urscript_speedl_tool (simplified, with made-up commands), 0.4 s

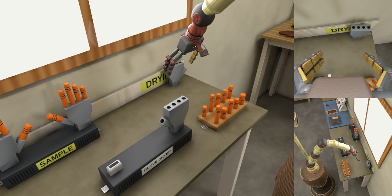R 114 454 875, -25 90 35, 82 1 57, 132. Base. Camera 651, -4 57 82, 100 8 0

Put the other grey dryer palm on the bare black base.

speedl(in_tool([0.137, 0.146, 0.114, -0.03, 0.03, 0.06]), a=5)
rq_move(0)
set_base([0.000, 0.000, 0.000])
